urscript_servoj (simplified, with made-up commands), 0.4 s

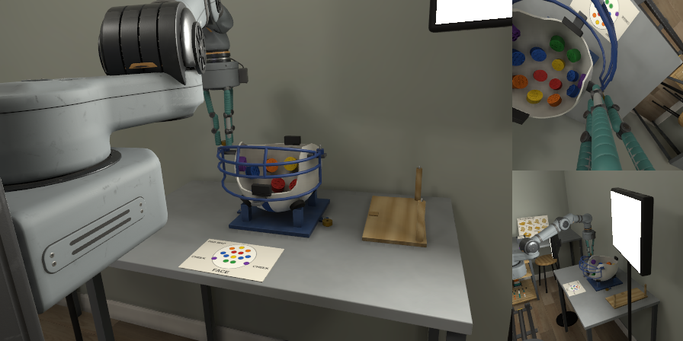R joints 17 -36 64 39 -27 92 93, 692 121 228, 0 0 -100, -98 19 0, 25. Torso joints 831. Base. Camera -197 -344 437, 88 38 -29, 38 -92 -7
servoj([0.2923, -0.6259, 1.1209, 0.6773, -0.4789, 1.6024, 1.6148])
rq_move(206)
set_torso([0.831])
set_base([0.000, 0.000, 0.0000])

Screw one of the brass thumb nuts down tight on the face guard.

servoj([0.3404, -0.6858, 1.1590, 0.6024, -0.4994, 1.6520, 2.4649])
rq_move(215)
set_torso([0.833])
set_base([0.000, 0.000, -0.0001])
